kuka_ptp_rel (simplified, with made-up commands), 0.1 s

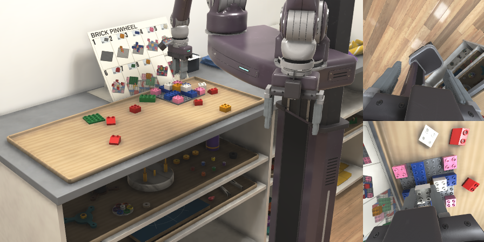R joints 95 49 44 59 1 29 62, 20 -624 89, 1 0 -100, -37 93 0, 30. L joints 50 2 23 143 1 11 -5, 186 336 281, 1 1 -100, 71 -71 0, 94. Torso joints 830. Base. Camera 837 1161 742, -38 -83 -40, -91 42 -1

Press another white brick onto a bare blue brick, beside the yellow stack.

R: PTP_REL {A1 0.33, A2 1.24, A3 -0.57, A4 -1.01, A5 0.01, A6 0.34, A7 -0.33}
R: GRIP(20.3)
L: PTP_REL {A1 0.04, A2 -0.02, A3 0.01, A4 0.02, A5 0.01, A6 -0.02, A7 -0.05}
